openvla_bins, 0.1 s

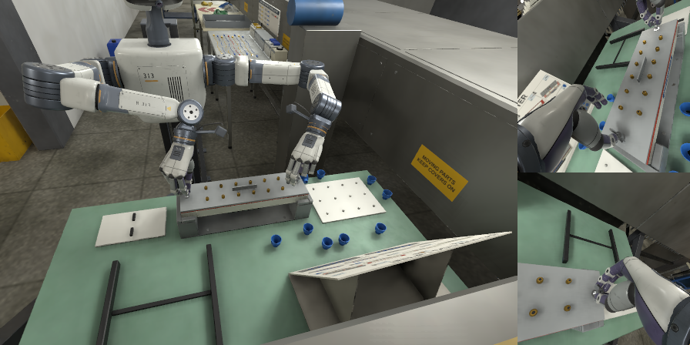R -218 49 759, -5 76 65, -28 61 -74, 8, tips 16 34 125, 24 56 126, 6 58 125, -10 43 56, -22 42 51. L 118 8 804, -10 81 58, 48 -48 74, 60, tips 15 -9 124, 24 -84 125, 6 -84 125, -10 -40 66, -21 -39 60. Base. Camera 690, 5 -76 -65

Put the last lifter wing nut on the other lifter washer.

128 129 129 128 128 128 0 128 128 128 128 128 128 128 128 128 128 128 128 128 128 128 128 128 128 128 128 128 159 128 128 128 128 128 128 128 128 128 128 128 128 128 128 128 128 128 128
